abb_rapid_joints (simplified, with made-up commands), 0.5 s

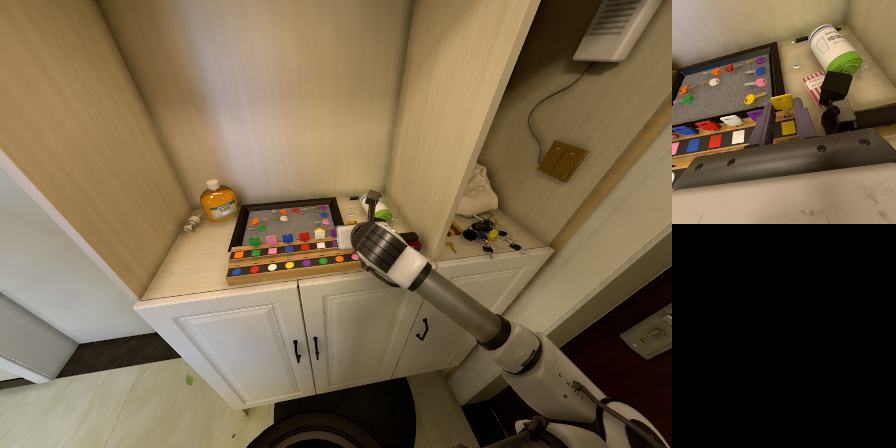R joints 96 78 -73 140 -128 67 48, 698 -159 82, 86 -4 -50, -5 -100 0, 26. Torso joints 686. Base. Head -12 38. Camera 254 -18 457, 77 -17 -61, -21 -98 0
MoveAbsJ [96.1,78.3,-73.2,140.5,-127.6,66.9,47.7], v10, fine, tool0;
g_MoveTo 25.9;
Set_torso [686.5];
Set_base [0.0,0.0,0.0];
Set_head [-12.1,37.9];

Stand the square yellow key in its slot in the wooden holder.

MoveAbsJ [96.9,76.3,-76.1,141.0,-130.7,66.1,47.4], v40, fine, tool0;
g_MoveTo 0.0;
Set_head [-12.2,37.9];
